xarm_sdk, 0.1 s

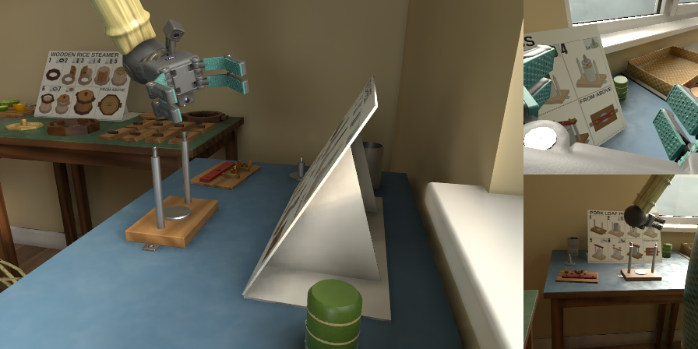R 648 -27 256, 68 -72 -15, -73 -63 -27, 112. Base. Camera 774 -619 329, -8 94 -32, 100 9 0
arm.set_servo_cartesian([648.2, -27.2, 256.4, -119.7, -71.9, -108.0])
arm.set_gripper_position(849)
base.move(0.0, 0.0, 0.0)

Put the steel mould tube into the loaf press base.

arm.set_servo_cartesian([647.0, -28.4, 257.3, -119.4, -71.8, -108.2])
base.move(11.8, 0.2, 2.1)
